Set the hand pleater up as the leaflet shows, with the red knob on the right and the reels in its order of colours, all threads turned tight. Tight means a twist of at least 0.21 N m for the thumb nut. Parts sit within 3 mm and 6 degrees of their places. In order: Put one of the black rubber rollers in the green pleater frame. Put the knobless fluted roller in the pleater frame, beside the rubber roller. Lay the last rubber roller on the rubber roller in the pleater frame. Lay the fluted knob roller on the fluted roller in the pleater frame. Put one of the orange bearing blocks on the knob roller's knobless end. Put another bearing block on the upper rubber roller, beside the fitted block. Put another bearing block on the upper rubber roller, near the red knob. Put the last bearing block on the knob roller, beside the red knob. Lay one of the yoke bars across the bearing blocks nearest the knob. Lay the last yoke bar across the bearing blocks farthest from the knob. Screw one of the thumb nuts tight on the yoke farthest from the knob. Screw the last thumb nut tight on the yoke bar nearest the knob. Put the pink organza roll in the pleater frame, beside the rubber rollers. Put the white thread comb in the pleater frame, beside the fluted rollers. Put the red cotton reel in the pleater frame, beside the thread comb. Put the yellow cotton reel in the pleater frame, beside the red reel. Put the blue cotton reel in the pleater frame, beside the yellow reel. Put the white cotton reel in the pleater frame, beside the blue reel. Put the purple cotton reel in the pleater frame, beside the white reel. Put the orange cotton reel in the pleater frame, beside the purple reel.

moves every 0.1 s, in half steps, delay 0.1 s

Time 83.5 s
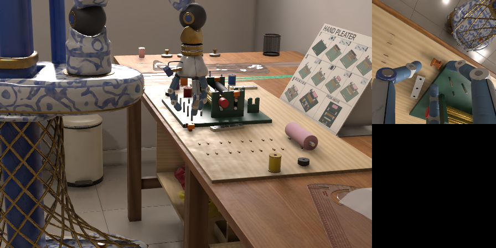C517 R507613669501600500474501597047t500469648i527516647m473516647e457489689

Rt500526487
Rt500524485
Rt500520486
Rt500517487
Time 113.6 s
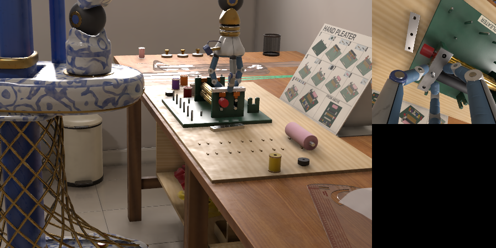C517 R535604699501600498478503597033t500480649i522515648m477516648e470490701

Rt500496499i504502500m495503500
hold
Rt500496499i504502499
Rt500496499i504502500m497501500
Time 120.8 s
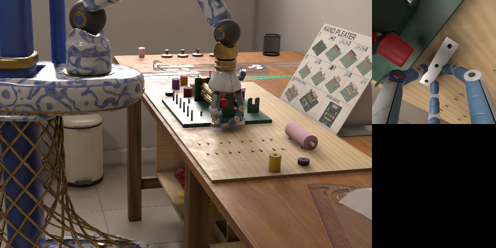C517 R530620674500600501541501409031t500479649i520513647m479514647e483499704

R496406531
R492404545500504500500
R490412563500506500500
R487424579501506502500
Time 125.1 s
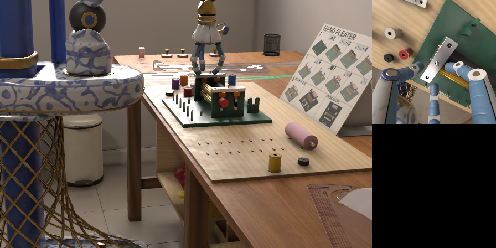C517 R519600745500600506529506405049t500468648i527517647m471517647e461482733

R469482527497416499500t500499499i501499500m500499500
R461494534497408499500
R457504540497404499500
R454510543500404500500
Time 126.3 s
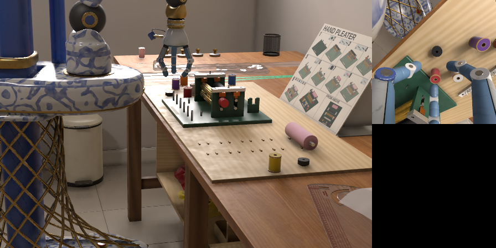C517 R493610768500600500576501565053t500466646i530517647m470517647e456480736

R481550519502442499500
R488536508503464501500
R496518501502482499500
hold
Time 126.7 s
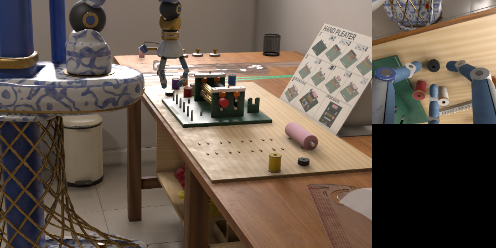C517 R489619771500600500547500588053t500466646i530517647m470517647e464485740

R500500500
hold
R500502500t500502500i498499500m503499500
R500514500t500505500i496498500m505497500
R502528499i496498500
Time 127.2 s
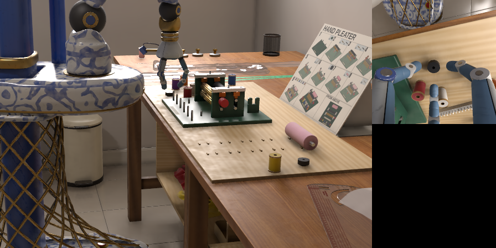C517 R489620771501600501546499589050t500467646i529517647m471517647e465486741

R502534499500502500500t500505500i496498500m504497500
R500530500t500505500i496497500m505497500
R499516498t500505500i496497500
R499506498t500505500i496497500m505497500
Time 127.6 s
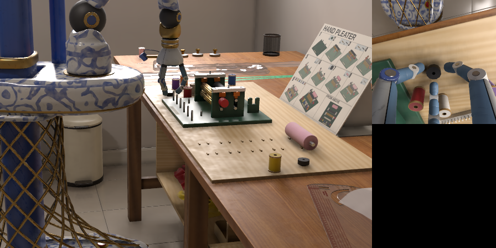C517 R489626771500600501547499588040t500472646i525514647m476514647e469488745

R500500500t500505500i496498500m505497500
Rt500505500i496498500m505497500
Rt500505500i496498500m505497500
R500498500t500505500i496498500m505497500
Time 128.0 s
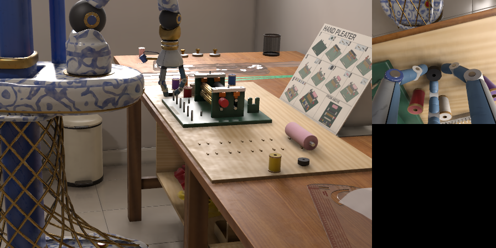C517 R489627771501600501547499588028t500479646i520511647m481511647e470489745

R500486500500498500500t500501500i499500500m501499500
R500468500500496500500t500506497i492495496m509495495
R501440497500490500500t500512494i484491491m516491490
R503420497500480500500t500516492i479488488m521488487
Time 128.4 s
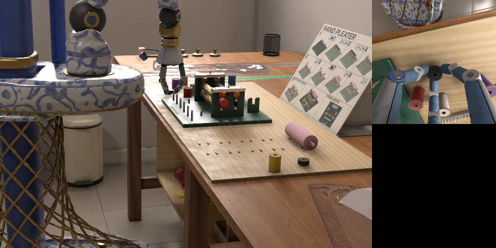C517 R489622771501600501545499589023t500481646i518510647m484509647e465485741

R508404493500468500500m519489488
R513398489499456503500m519490489
R524398483499442503500
R531404479501430502500
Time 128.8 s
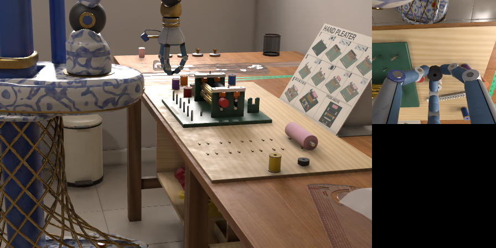C517 R491605770501600500526499597021t500482646i518510646m485508646e453479733

R539418472500418500500
R544436468498410501500
R550458466498406501500
R551476464498406501500
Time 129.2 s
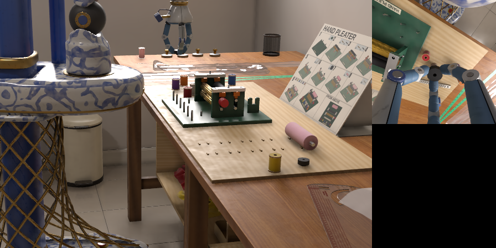C517 R499586764501600501463500593021t500482646i518510646m485508646e443476728

R551490464498408501500
R551502464500408500500
R551512464500406500500
R549520464499406498500
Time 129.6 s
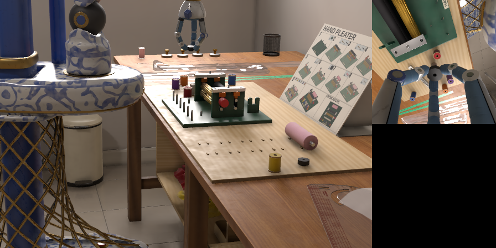C517 R509585757500600500418500557021t500482646i518510646m485508646e448477726

R546528467499408498500
R542534469499408498500
R537536473499414498500
R528536478499424498500i480488489m519492490e548526456
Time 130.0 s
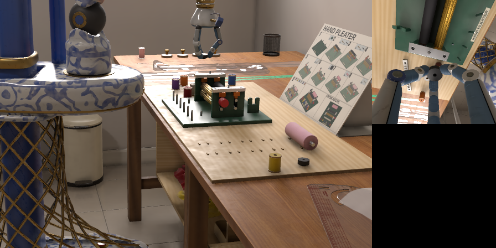C517 R519590750500600500400500493021t500482646i518510646m485508646e459481720

R517530488499442498500e540526450
R511520494501462497500e529522454
R504510499502482499500e514514474
R500502500t500512494i483490490m516492492e505504490
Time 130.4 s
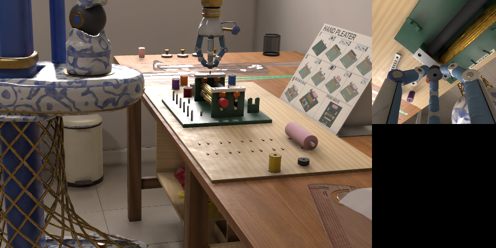C517 R523597747501600500413501450021t500482646i518510646m485509646e467487710

Rt500510496i485491493m513494494e499500498
hold
Ri485491492
R500500500497504499500t500510495
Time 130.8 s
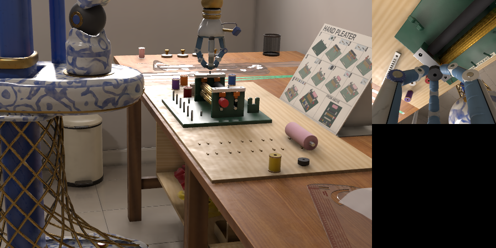C517 R523597747501600501413501450022t500482646i518510646m485509646e467487709

R500502500497508499500e503504497
R499502503497514499500
R499502503498516501500e508504497
R499502504498514501500
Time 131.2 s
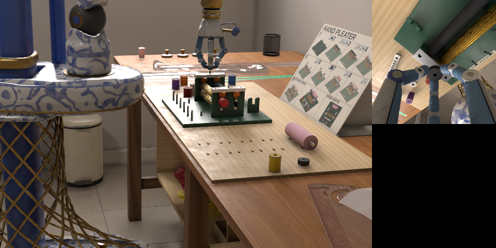C517 R523597747501600499410501456022t500482646i518510646m485509646e468487709

R501504502498510501500
R498508501
R498510501500502500500
R501512497502500499500
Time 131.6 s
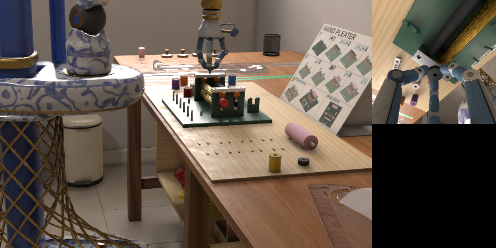C517 R523599747501600498408500462022t500482646i518510646m485509646e469488710

R501510496504500501500
hold
Rt500511495i484492492m514493493
Rt500513494i483491490m516492491
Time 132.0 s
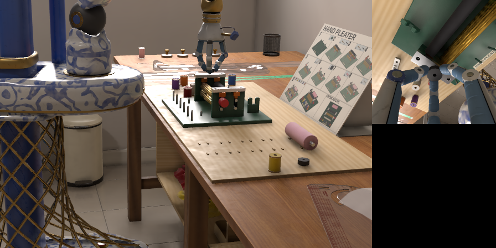C517 R523600747500600500408500462022t500482646i518510646m484509646e470488709

Rt500514493i481490489m518491490
R499500498500508500500t500515492i480489488m519491489
R499500498500546500500i480489489
R499500498500586500500t500515493
R499500498500610500500
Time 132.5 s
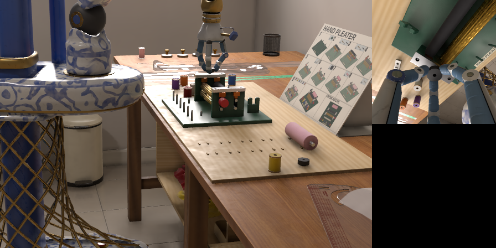C517 R523600747501600500402501482021t500482646i517510646m485508646e469487711

R499500498500614500500
R499500498500614500500
R497500499500614500500
R497500499501614502500
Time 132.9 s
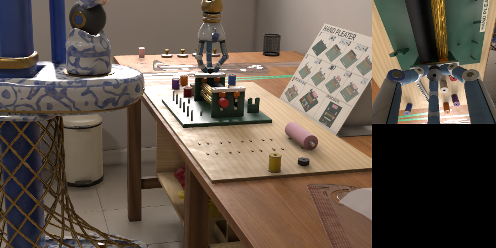C517 R523600747501600500413500550021t500482646i517510646m485508646e468486716

R497500499501616502500
R497500499499616503500
R496500499498614501500
R496500501500614500500
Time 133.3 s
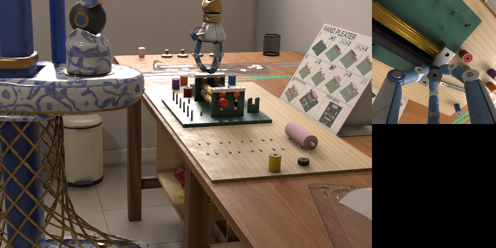C517 R523600747500600501477500597021t500482646i517510646m484508646e467484721

R496500501500614500500
R496500501501614502500
R499500503501614502500
R499500503500614500500
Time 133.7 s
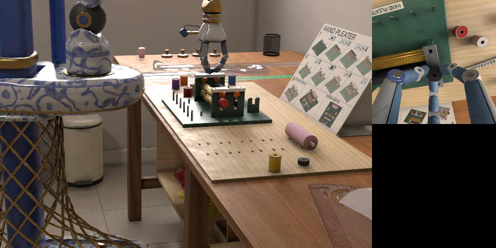C517 R523600746500600500555499584021t500482646i517510646m484508646e465484726

R499500503500614500500
R499500503500614500500
R499500503500614500500
R499498504500614500500
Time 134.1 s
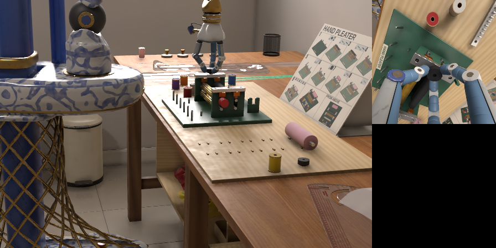C517 R523600746500600500600500508021t500482646i517510646m484508646e464483731

R501498504500614500500
R501500502500614500500
R501500502500614500500
R501498502500614500500
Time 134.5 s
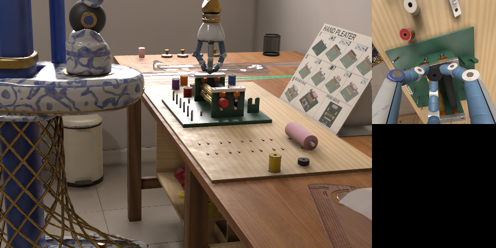C517 R523601746500600500580500440021t500482646i517510646m484508646e463483734

R503498501500614500500
R503500501500614500500i481488489m520492490
R503500501500612500500
R502498499500614500500
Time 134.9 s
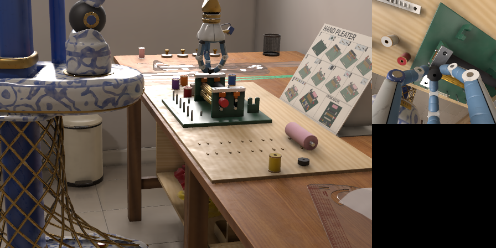C517 R523601747500600501512501401021t500482646i517510646m484509646e463483738

R502498499500614500500
R502500499498614501500
R502500499498614501500
R501498497500614500500
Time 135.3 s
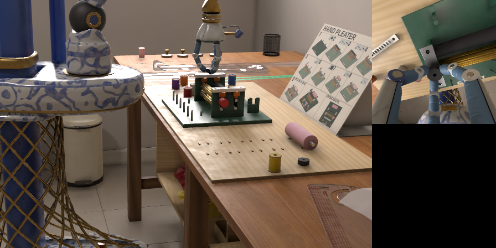C517 R523601747500600501436501423021t500482646i518509646m485509646e462484742

R501498497500606500500
R499500498498568501500
R499500498498526501500
Ri480489488m519491489
